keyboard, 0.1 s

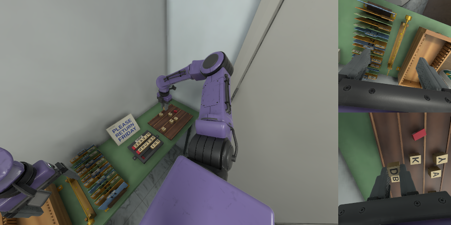R -32 569 602, 0 100 1, 79 1 -62, 23. L -344 420 66, 0 100 0, -53 0 -85, 94. Base. Head -58 46. Camera 632, 0 72 69, 100 0 0

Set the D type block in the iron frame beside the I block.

R> a5 s21 x10
